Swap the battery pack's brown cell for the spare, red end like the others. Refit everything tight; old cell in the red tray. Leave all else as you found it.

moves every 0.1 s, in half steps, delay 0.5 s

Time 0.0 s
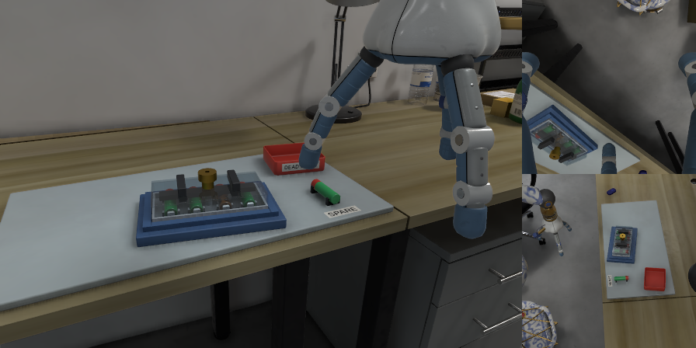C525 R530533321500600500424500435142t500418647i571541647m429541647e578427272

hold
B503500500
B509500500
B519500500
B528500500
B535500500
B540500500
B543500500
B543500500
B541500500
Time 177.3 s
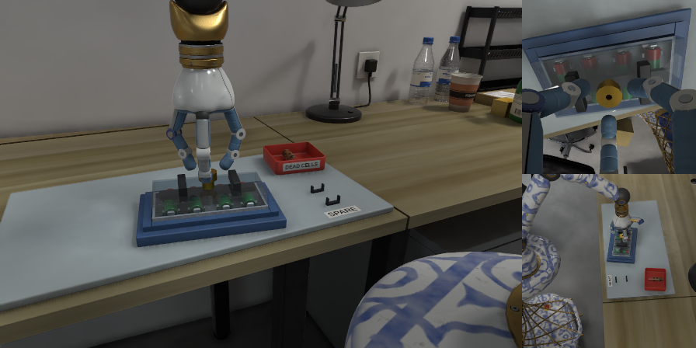C525 R480556381500600500590500457044t500470646i526515646m474515646e511448318

hold
hold
hold
hold
hold
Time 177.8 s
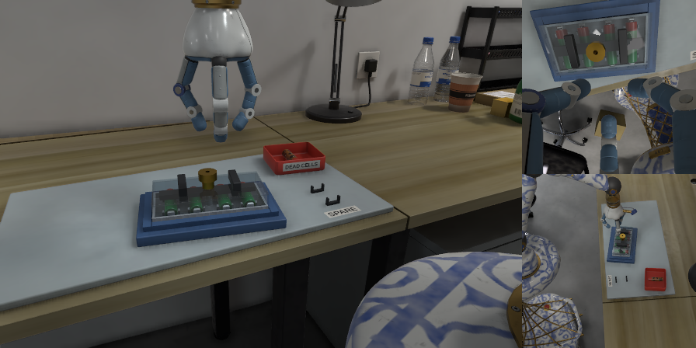C525 R487539373500600501593501463044t500470646i526515646m474515646e522437310

hold
hold
hold
hold
hold
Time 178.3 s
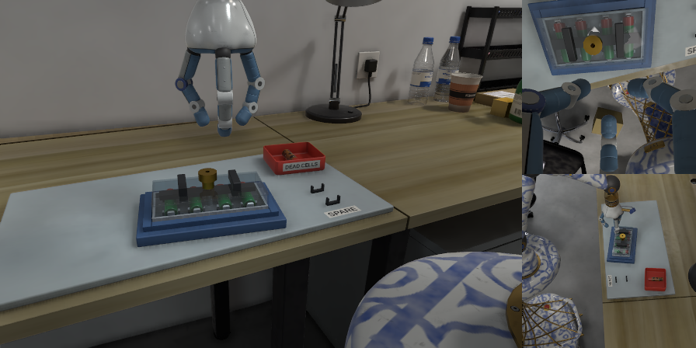C525 R487538373500600500593500464044t500470646i526515646m474515646e523437310

hold
hold
hold
hold
hold
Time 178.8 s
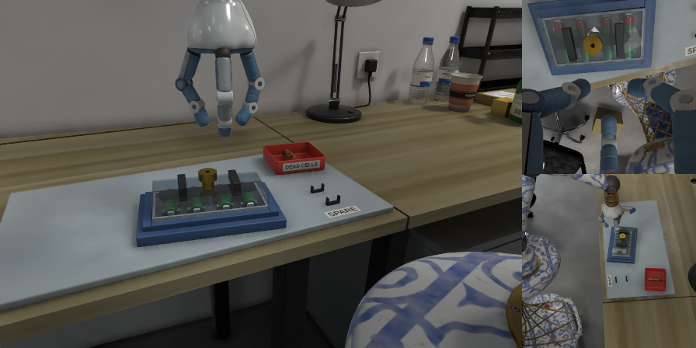C525 R487538373500600500593500464044t500470646i526515646m474515646e522437310

done
